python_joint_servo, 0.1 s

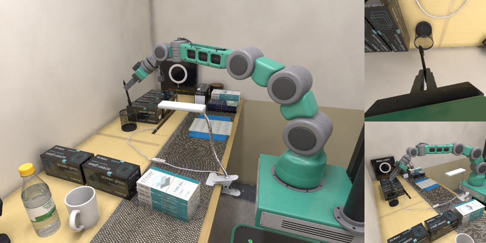R joints 24 30 30 35 -21 36 166, 818 -217 232, 76 -2 -65, -11 98 -15, 9. Torso joints 374. Camera 228 710 549, 29 -85 -43, -95 -31 -2
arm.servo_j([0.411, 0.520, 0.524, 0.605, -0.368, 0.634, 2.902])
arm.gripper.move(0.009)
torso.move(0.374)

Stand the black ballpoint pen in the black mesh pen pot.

arm.servo_j([0.413, 0.543, 0.518, 0.596, -0.366, 0.619, 2.921])
arm.gripper.move(0.000)
